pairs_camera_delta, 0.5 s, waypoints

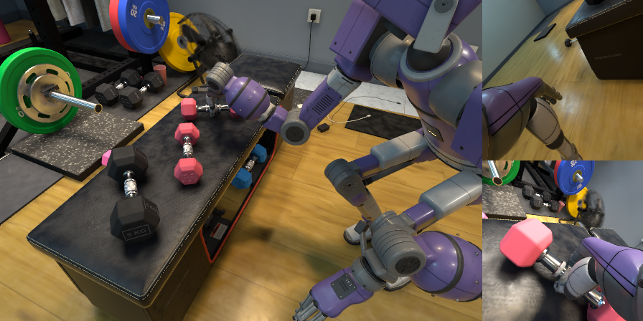R -109 -181 1126, -1 74 67, -24 -65 72, 0, tips 17 40 123, 16 59 125, 4 50 124, -12 54 121. L 174 320 638, 0 75 66, 94 -23 27, 96, tips 15 12 123, 21 -106 124, 4 -106 125, -13 -107 122. Camera 1052, 0 -75 -66

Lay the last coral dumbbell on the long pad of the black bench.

R: position x=-1 y=+2 z=+2 rotation rx=+0.4 ry=-0.2 rz=+0.1 grip=-1 thumb thumb_x=+0 thumb_y=+3 thumb_z=-1 index index_x=+1 index_y=-2 index_z=+0 middle middle_x=+0 middle_y=+0 middle_z=+0 ring ring_x=+0 ring_y=+0 ring_z=+0 | L: position x=+0 y=+0 z=+0 rotation rx=+0.0 ry=-0.1 rz=+0.1
